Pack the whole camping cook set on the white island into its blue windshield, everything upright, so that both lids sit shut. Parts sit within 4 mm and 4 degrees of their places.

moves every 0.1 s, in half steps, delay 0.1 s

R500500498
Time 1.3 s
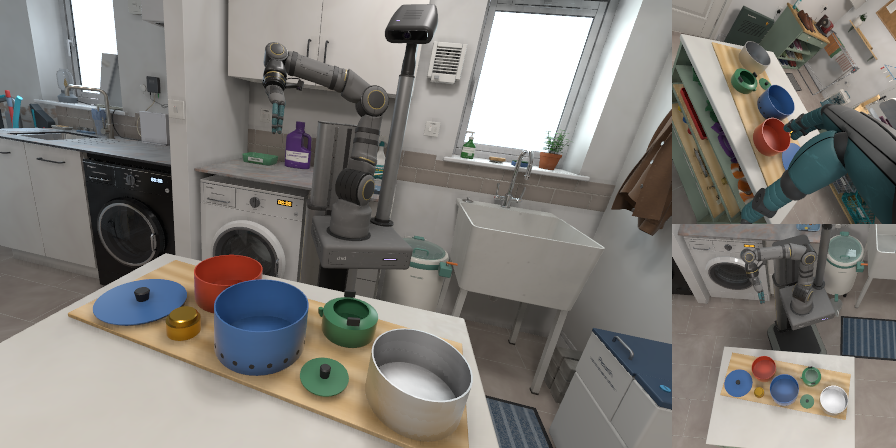C519 R461515483500600500519500402081t513490603i518589604m503590605e528490518

Rt500499500i500502500
Rt500493497i500508496m500505498
Rt499487493i500515491m500512493
Rt500483489i500517489m500514491
Rt499486489i500515488m500513490
Ri500509492m500511491
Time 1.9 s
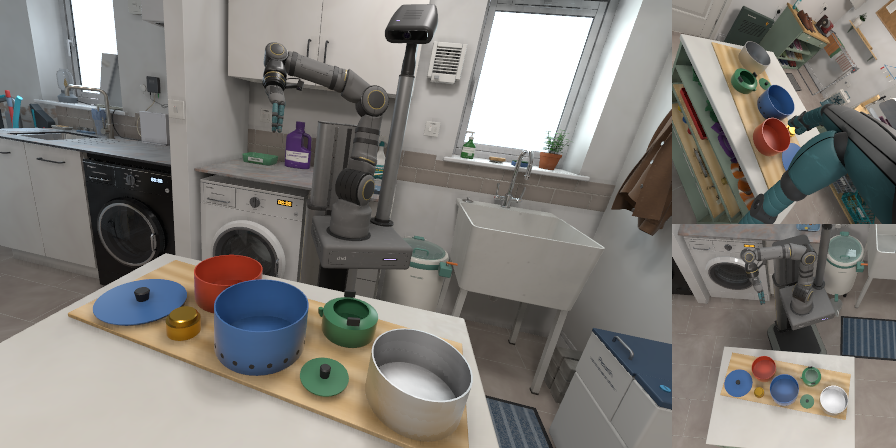C519 R461515483500600500519500402081t512477597i518600599m503600599e528490518

Ri500505494
Rt501498498
Rt501500499i500499500m500500501
R504502489t501505505i500494505m500493506
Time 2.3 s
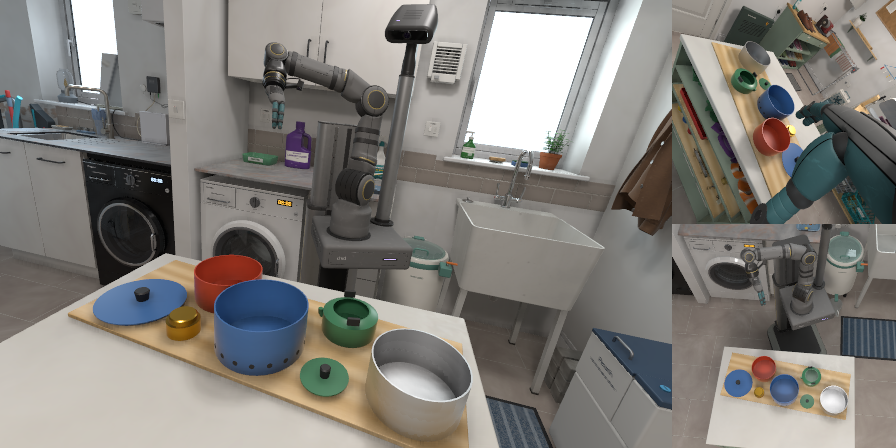C519 R461515483500600500519500402081t512469589i518610590m503611591e528490518

R513506478t501510508i500495504m500489508
R527516452500498500500i500495504m500494504
R545528425500494500500t500501501i500494504m500495503
R562538398500488500500t500498499
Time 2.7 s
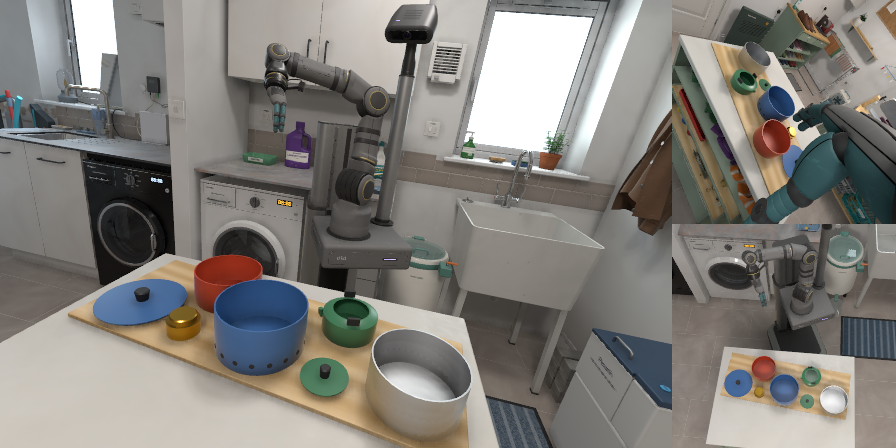C519 R463516480500600500519500402081t513477596i518604595m503602598e529490519

R575544378500482500500t500499499
R581548367500480500500t500502501
R583550364500484500500
R583552364498490500500t500507503i500494502m500497501
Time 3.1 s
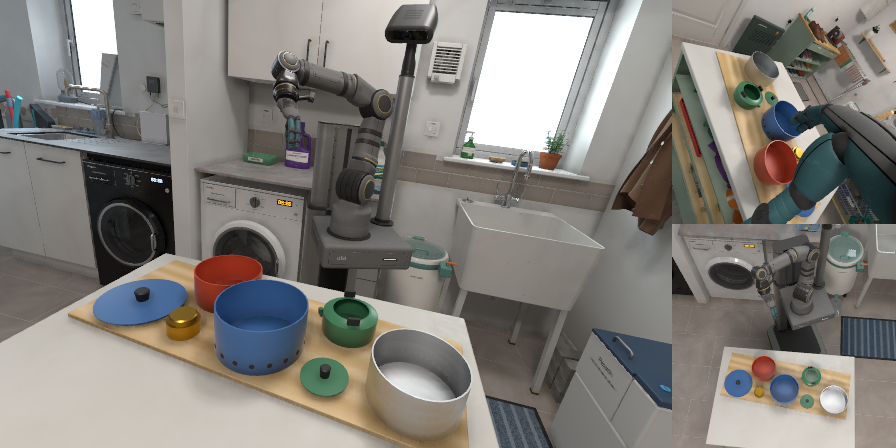C519 R478525457500600501530501405081t513477596i518599598m503600599e532491522

R583550364498494498500t500501501i500500501m500500501
R585550362t500505502i500498501m500499500
R585550362t500512505i500493503m500496501
R585552362498498500500t500498500i500501499m500501500
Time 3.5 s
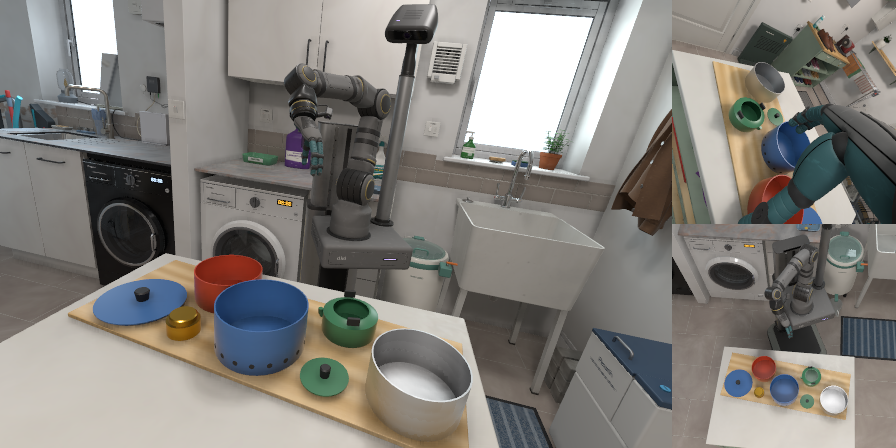C519 R493534432500600501533501406081t513482599i518597599m503598600e528489516

R583552364t500495498i500504498
R583552364498498500500
R583550364
R585552362498504500500
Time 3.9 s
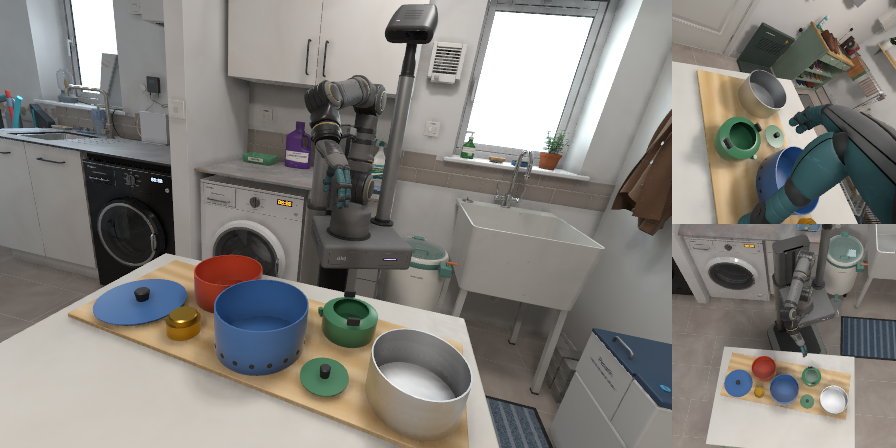C519 R506542411500600501534501406081t513481598i518598598m503599600e524488506

R585552362498510498500
R585554364498516498500
R583556364496520499500
R583560366496522501500
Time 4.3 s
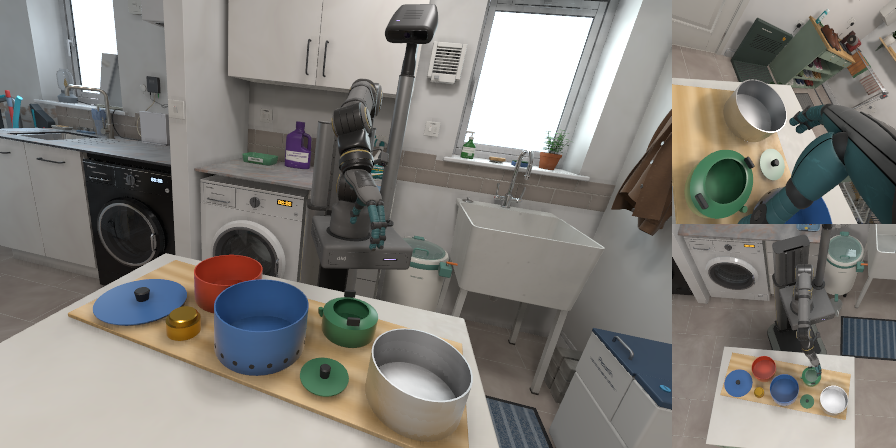C519 R524553384500600502528502404081t513480598i518599598m503600600e519491481

R581564367496522501500
R577566375498516500500
R569566389498510500500
R552556414498506500500
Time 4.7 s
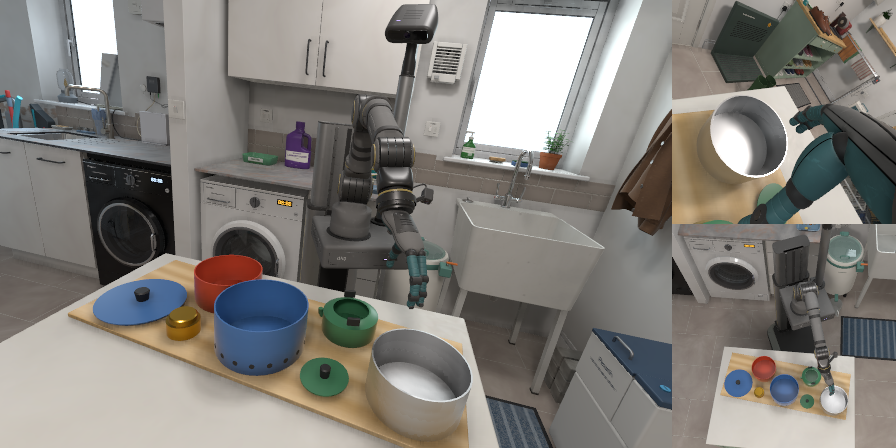C519 R538565361500600502516502401081t513480598i518599598m503600600e525503459

R536540440
R519524465
hold
hold
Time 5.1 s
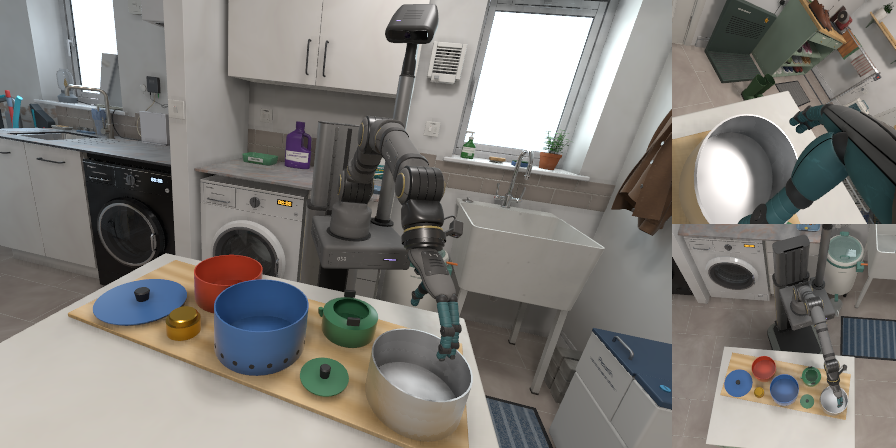C519 R545571351500600501515501401081t513480598i518599598m503600600e528511452

hold
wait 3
R498498498
hold
hold
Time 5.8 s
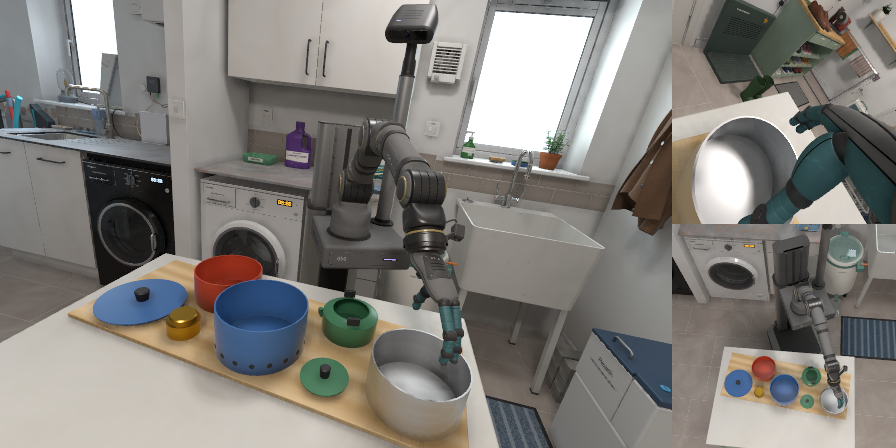C519 R545572350500600501515501401081t513480598i518599598m503600600e528511452

hold
R496510499
R493524495
R489552492
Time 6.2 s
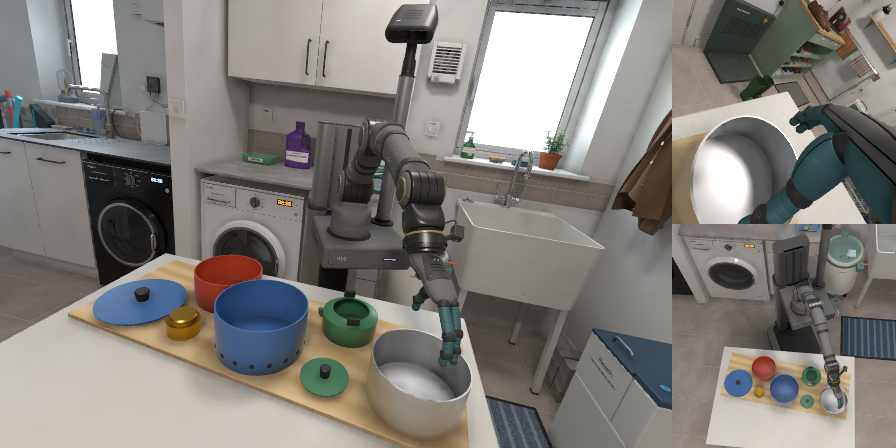C519 R544573350500600501515501401081t513480598i518599598m503600600e528512451

R486574490
R489584494
R495578497
R498558500
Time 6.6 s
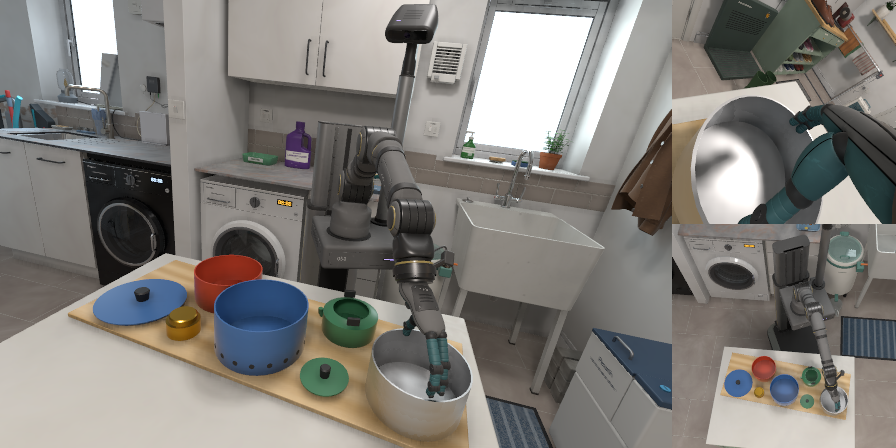C519 R542587348500600501515501401081t513480598i518599598m503600600e527517448

R500538500t500497498i500503498m500503498
Rt499491493i500509493m500509493
R500506500t500490492i500511492m500510492
Ri500508494m500508493
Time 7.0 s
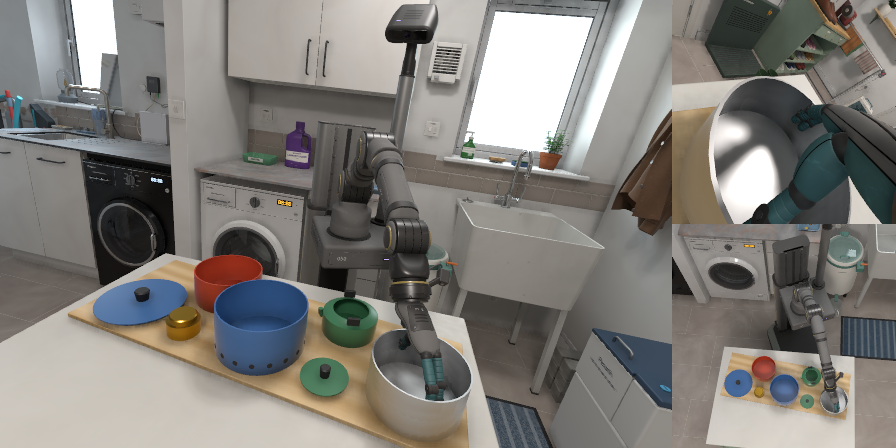C519 R542592348500600501515501401081t512476595i518604594m503603597e527519447

Rt501492493m500510493
Rt501490491m500511493
Rt501488489i500502498m500512492
Rt501487488m499513491
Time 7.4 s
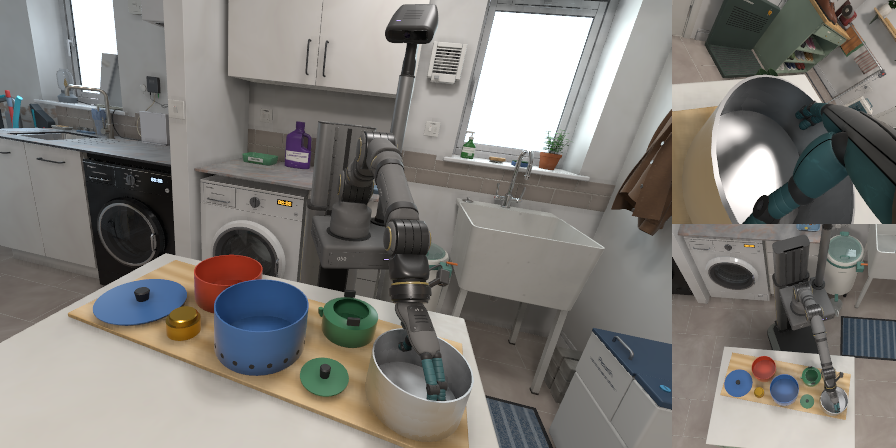C519 R543592348500600501515501401081t512477594i518609591m504604595e527519447

R498498500t502485487i500503498m499514491
Rt502484486i500503498m499516490
Rt503483485m499517489
Rt503482483i500504497m499518488
Rt503480482m499519487
Rt504479480m499520486
R500496500t504478479m498521485
R498486500t504477477m498521484
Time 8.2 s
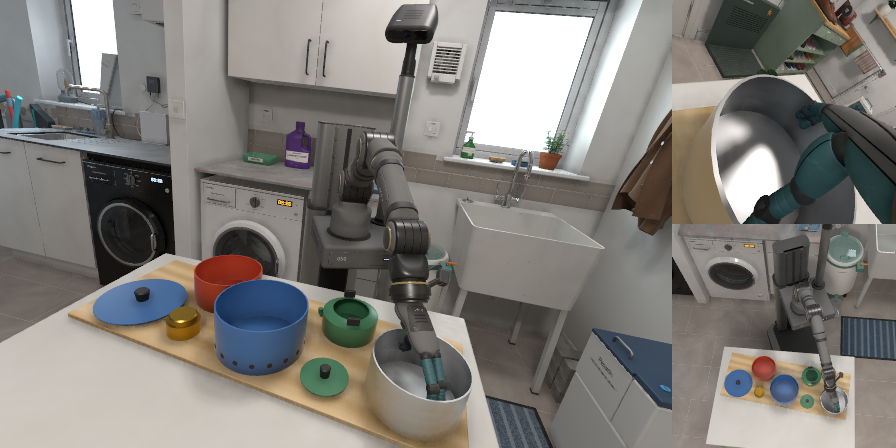C519 R542592348500600501515501401081t512477594i518609591m504605594e527519447

R496470501t504476475i500505496m498522483
R488444504t504475473m498523482
R477420509t505474471m498524481
R458408516500502498500t506473470m498524480
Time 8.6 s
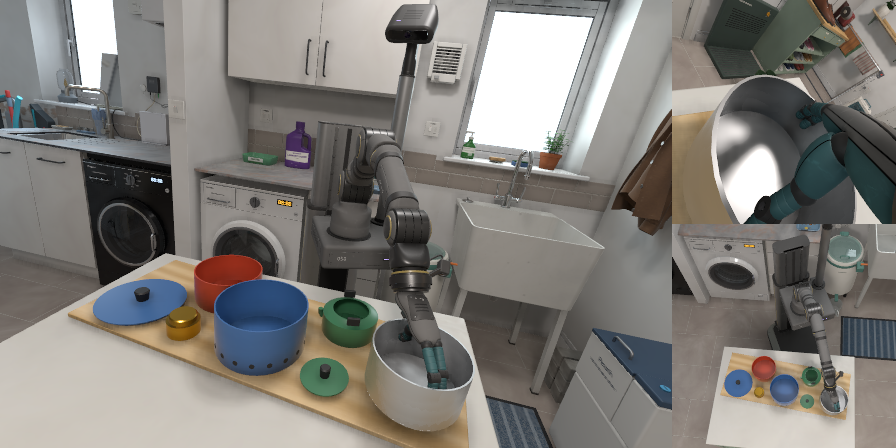C519 R541584349500600500515500401081t511477594i518609591m504605594e526515449

R441408523500504498500t506473469i501506496m498525479
R420424530502506498500t507472468m498526478
R404444536502506498500t507472467i501507495m498527477
R393464542502506498500t507472467m497527476
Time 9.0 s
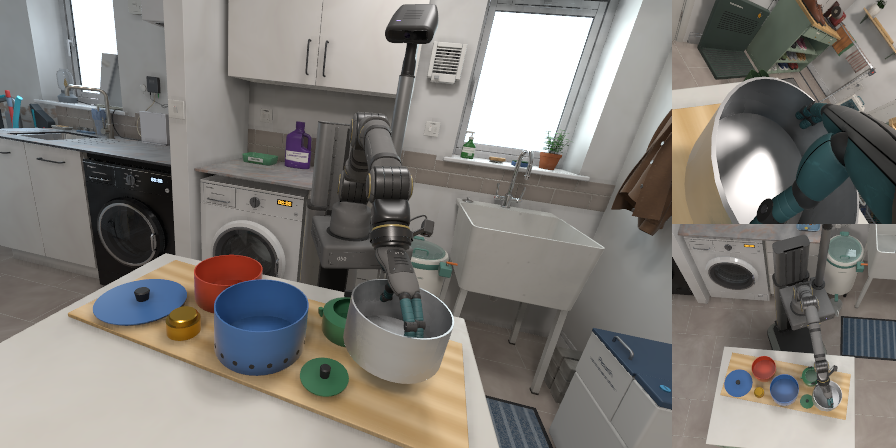C519 R530571353501600500512500401081t509477594i517608591m504605594e522509454

R389476543502508498500t506472467i501507494m497527475
R387486543502508498500t510472467m497527474
R387492543503508495500
R387498543503506495500t512471467i503507494
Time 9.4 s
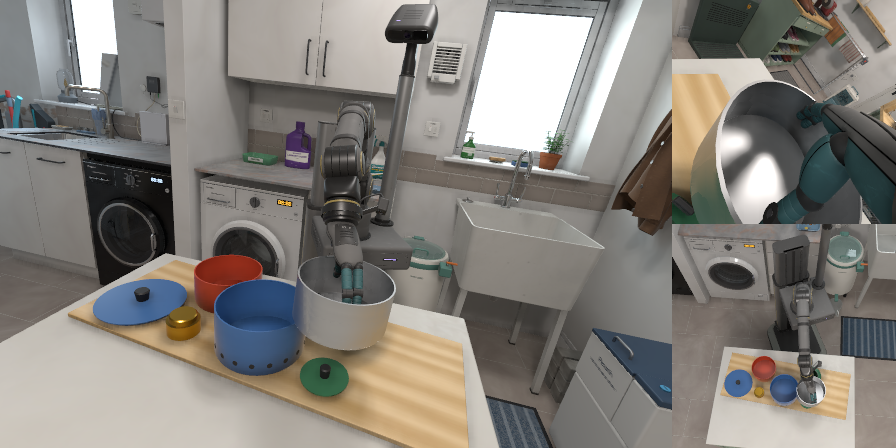C519 R507567362503600501507501400081t503478594i516609590m503607593e512502463

R387502543502506498500t512471467
R389504541502506498500i504507494m499526475
R397506539502506498500t512471467
R420506530
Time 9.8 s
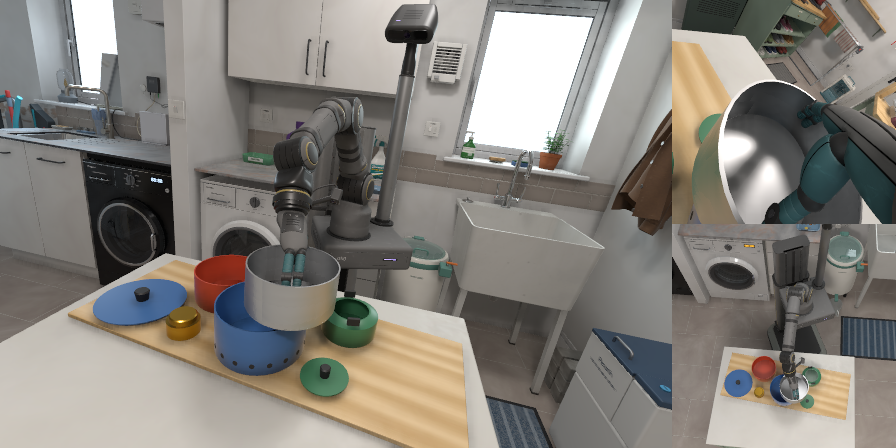C519 R487567369506600502503502400081t501479594i517610589m503608593e504501466

R444504520t513470467i504507495
R471502510t514470467
Rt514470467i505507495
Rt514470467m498526475
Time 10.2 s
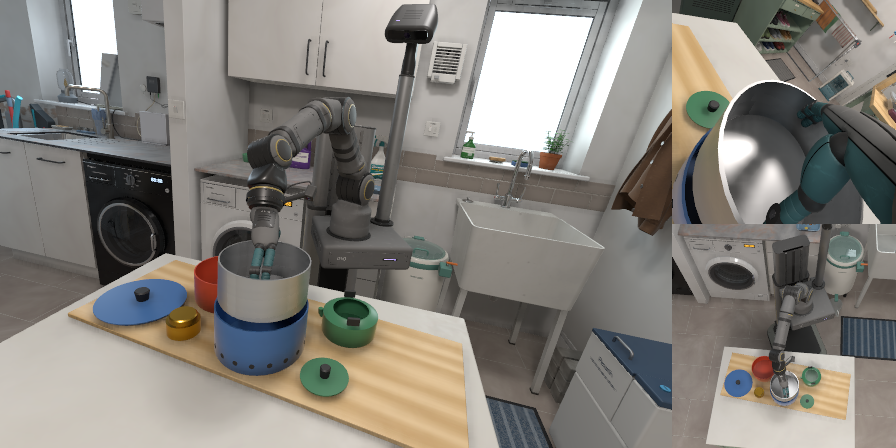C519 R480568372506600502503502400081t500479594i517610589m504608593e501502467

hold
Rt513470467
Rt513470467i505507495
Rt513470467
R502498500t513470467i506507495
Rt513470467
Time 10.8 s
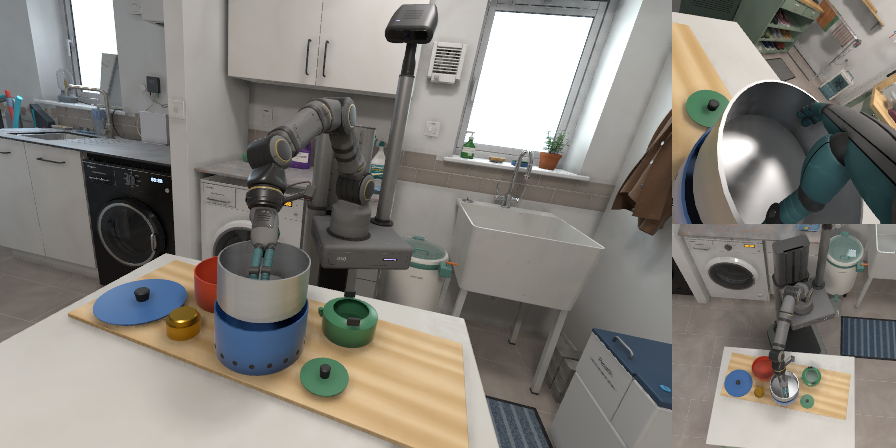C519 R480568372506600502503502400081t501479594i517610590m504609593e501502467

Rt513470467
Rt513470467
Rt513470467
Rt513470467m497525475
Rt513470467
R500502500t513470467
R500512500t513470467i506507494
R500524502502500498500t513470466m496524475
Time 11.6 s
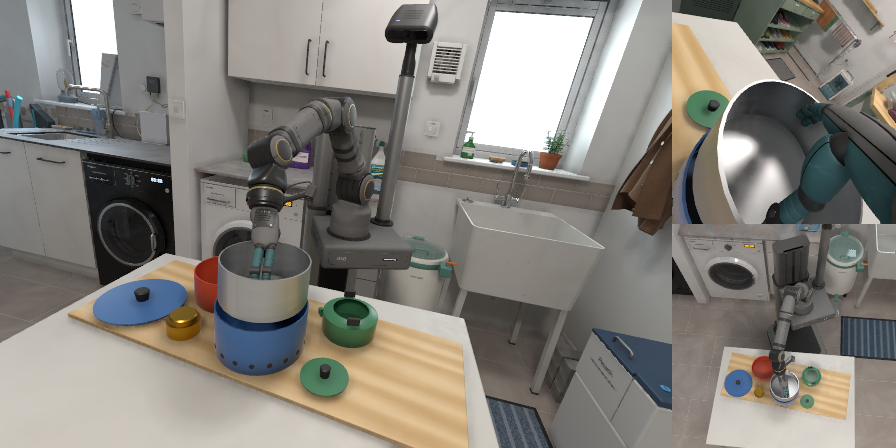C519 R480568372506600502503502400081t501479594i518610590m504609593e501502467

R500532500t513470466i506507493
R498540500t514470467
R500548500
R500554500t514470467
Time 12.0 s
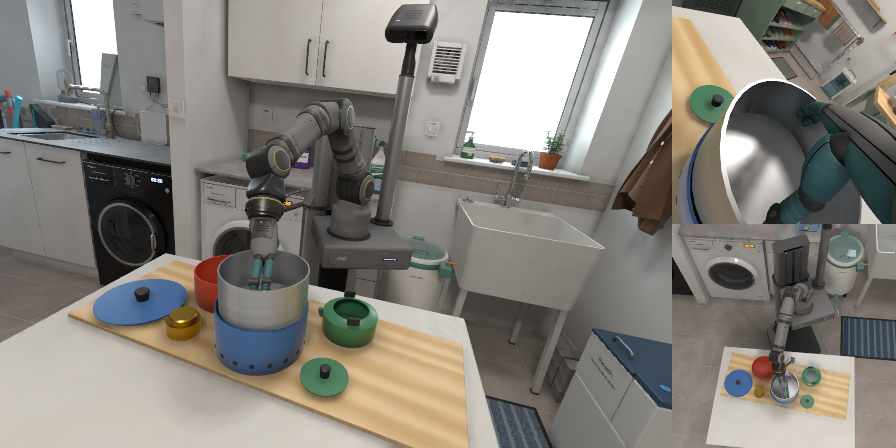C519 R480575372507600503503503400081t500479594i518610589m504609592e500503466

R500558500i505507495
R500558500t514470467i504508495m496525476
R500558500
R500552500t514470467
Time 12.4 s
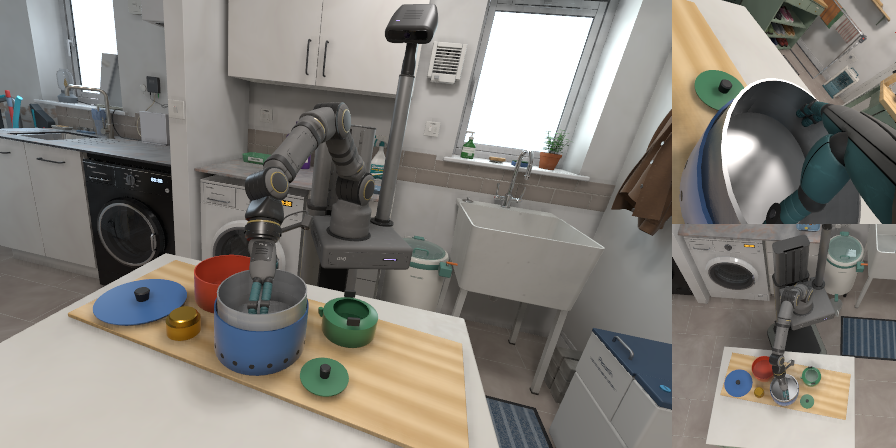C519 R480584372507600503503503400081t500480594i518610590m503609592e498506464

R500540500
R500524500t514469467
Ri504508493m498524476
hold
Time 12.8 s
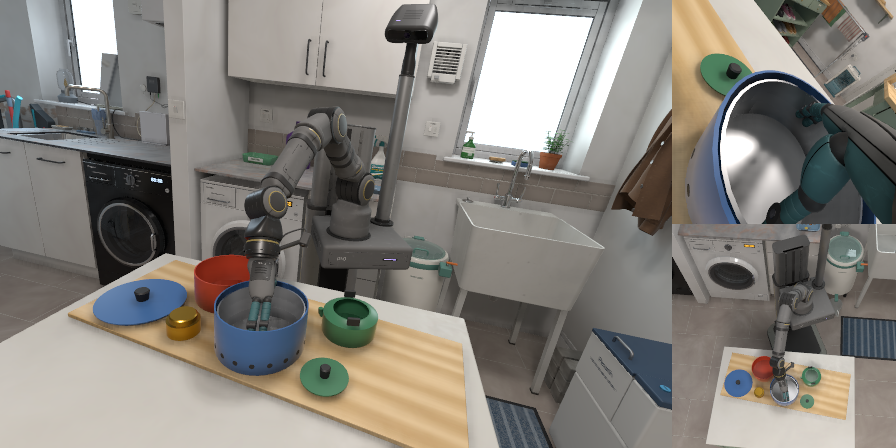C519 R480592372506600503503503400081t500480595i518610591m503610592e496508462

Rt514469466i504508492
Rt514469467
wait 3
Rt513469467m499524476
R500504500t512485493i500498502m500504498
R496504499t512493499i500496504m501498502
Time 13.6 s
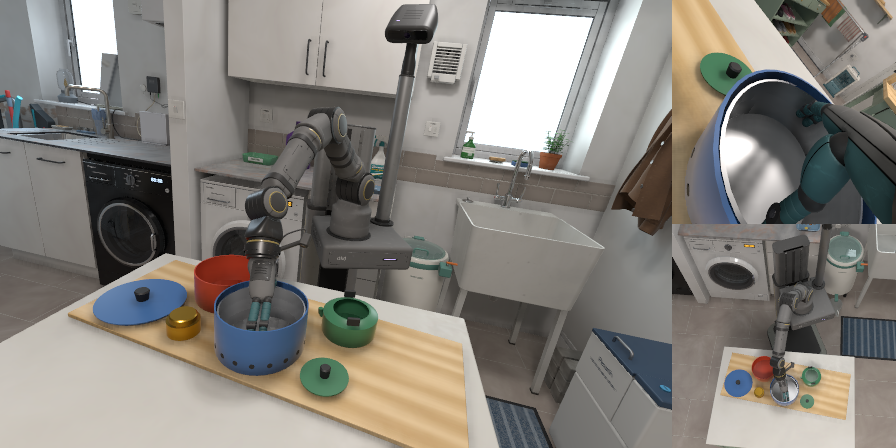C519 R480592372506600503503503400081t501480595i519610590m503610592e496508462

R492504497t509495499i499495504m500496503
R489506496t506496497i499494504m500497503
R492504497t503497498i499495503
Rt501500499i500498501m500499500
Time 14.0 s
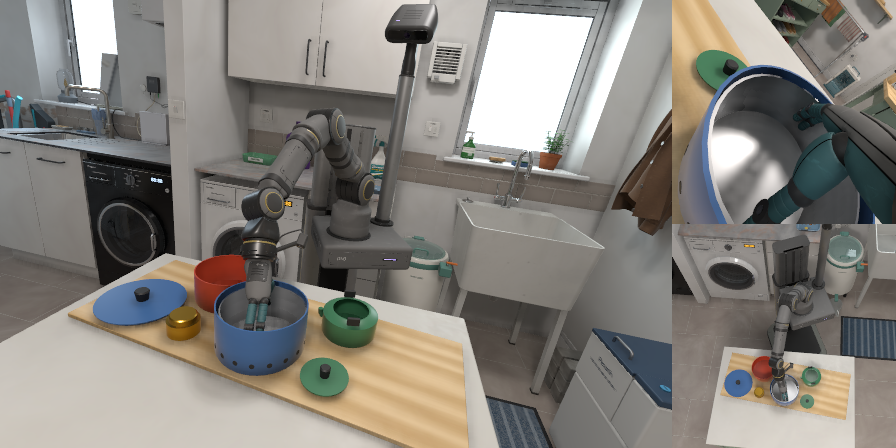C519 R478593371507600503503503400081t513477596i518603595m504603597e495510461

Rt500514506i499490505m500494502
R498498498t501528510i499481507m500489503
Rt502533509i499478507m500487503
Rt502528504i500482504m500490502
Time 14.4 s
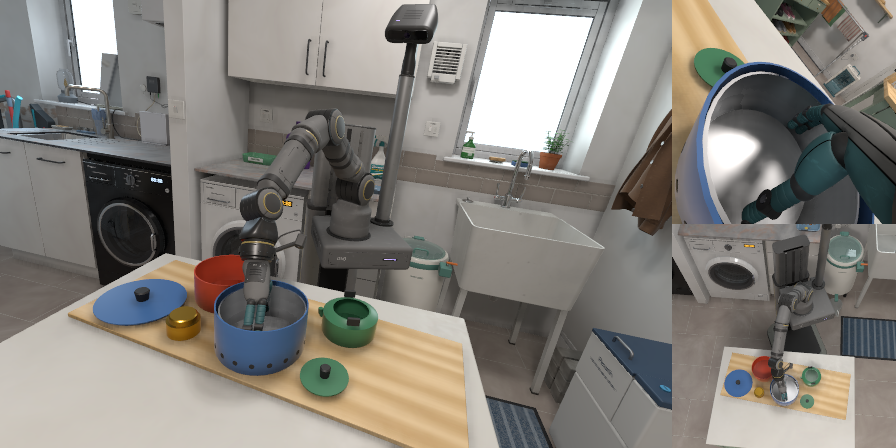C519 R478593371507600503503503400076t513500605i517585602m504592600e495510461

Rt499479493i501514496m500508499
Rt499471493i501518496m500510500
Rt499472492i501517495m500510498
hold
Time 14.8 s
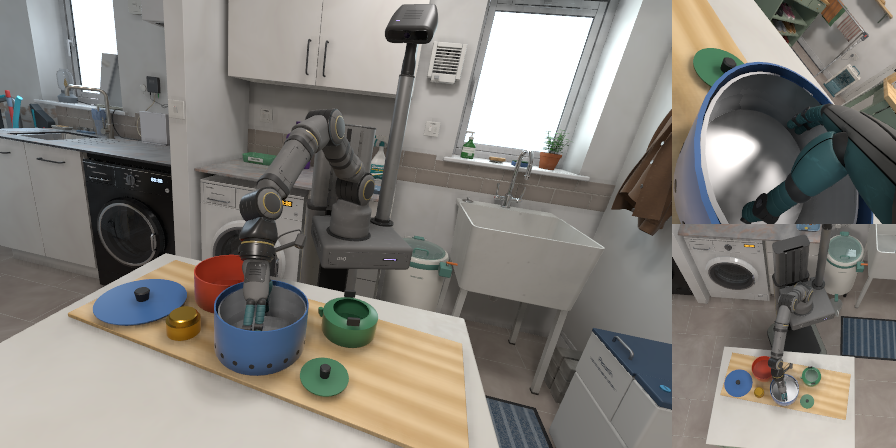C519 R478593371507600503503503400081t513486601i518596600m504598600e495510461

hold
R500486500t500501500i500496502m500496502
R500468500t500505502i500496502m500498501
R500436500t500516505i499489504m500494501
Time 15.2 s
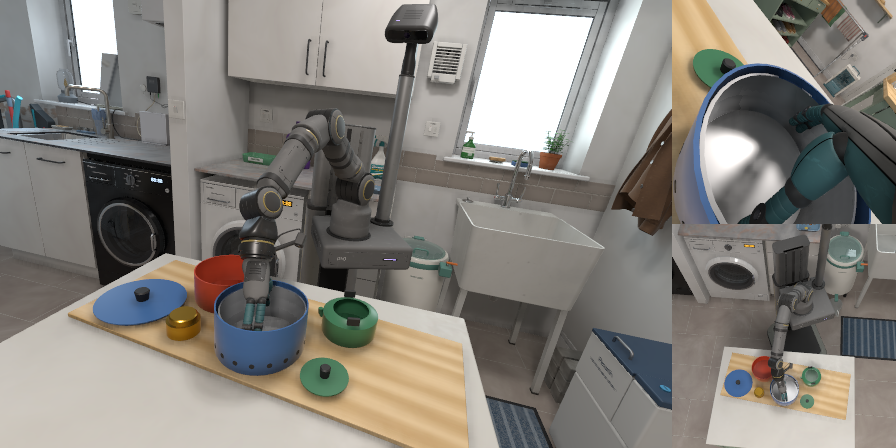C519 R477591371507600503503503400081t513480598i518598599m504599600e495510462

R497416505500504500500t500503502i500498502m500497502
R487414522500514502500t500509503i500494502m500496501
R474428540500528502500t501523503i500485503m500492502
R460454558501536504500t500496498i500502499m500501501
